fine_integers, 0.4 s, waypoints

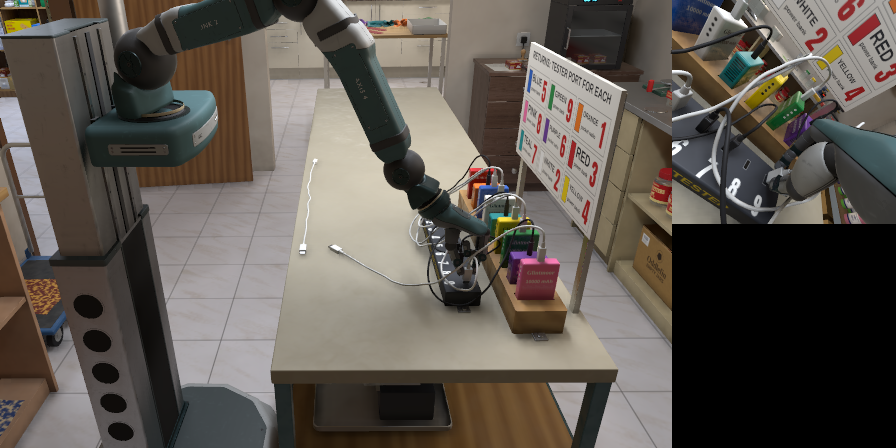R 682 -144 67, 8 -14 -99, 99 -8 9, 3, tips 12 33 125, 16 57 127, 6 44 65. Base. Camera 464 -1083 639, -4 89 -45, 100 3 -1
68227,-14396,6710,22016,20121,-524,266,1190,3317,12473,1648,5746,12689,637,4420,6523,0,0,0

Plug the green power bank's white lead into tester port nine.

68200,-14369,6216,22247,20032,-407,0,1667,5652,11685,1993,3330,11708,636,4479,6331,0,0,-1
